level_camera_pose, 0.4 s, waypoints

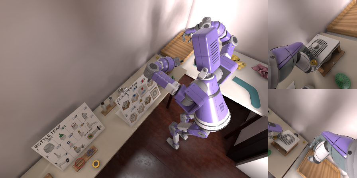R 457 913 1158, 0 100 0, -86 0 51, 27, tips 15 26 124, 24 68 125, 6 67 125, -10 40 66. L 279 1127 1003, -1 100 0, 54 0 -84, 17, tips 15 -30 124, 24 -62 125, 6 -61 125, -10 -41 57. Base. Camera 2097, -2 82 57, 100 2 0
R614728540500600500414500551027t500500500i500500500m500500500r500500500 L570782501499600500554500416017t500500500i500500500m500500500r500500500 B500500500

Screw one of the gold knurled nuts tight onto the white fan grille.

L570782501500600500499500400002t502484496i498506498m500507497r500499499
